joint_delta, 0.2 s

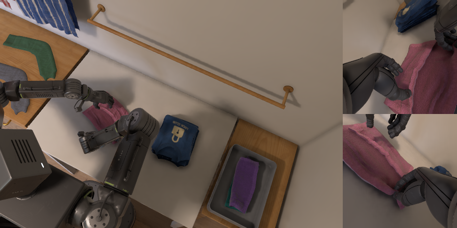R joints 94 -4 -134 115 46 -81 149, 387 11 819, 4 -1 -100, 97 -24 5, 0, tips 15 37 102, 20 50 105, 3 48 104, -11 45 102, -23 46 92. L joints 57 50 -76 108 63 -47 5, 493 111 868, 2 -2 -100, -60 80 -3, 42, tips 13 -12 104, 18 -67 106, 4 -67 105, -11 -67 102, -23 -69 92. Torso joints 732. Base. Camera 94 -347 1999, 41 12 -90, 44 -90 8

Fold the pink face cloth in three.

R500500500500500500500501t502524486i497483493m501493497r500500500l500500500 L464549521567396485650499t500500500i500500500m500500501r500500500 B500500500
